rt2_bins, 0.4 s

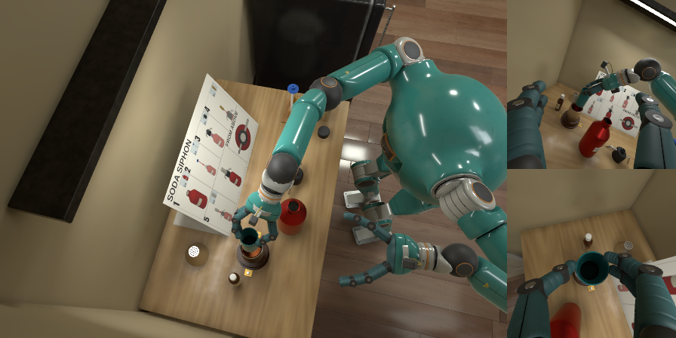R 640 239 1057, 44 43 -79, 79 -60 11, 42, tips 0 -30 145, 12 26 146, -12 32 147. L 421 330 1175, 96 -27 -7, -23 -90 38, 126, tips 0 75 145, 12 -74 147, -12 -74 147. Base. Camera 616 454 2028, -2 -38 -92, -99 15 -5

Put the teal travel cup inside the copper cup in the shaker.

0 126 136 123 128 128 135 200 128 128 128 128 128 128 128 128 128 128 128 128 128 128 128 0 128 128 128 128 128 128 128 128 128 128 128 128
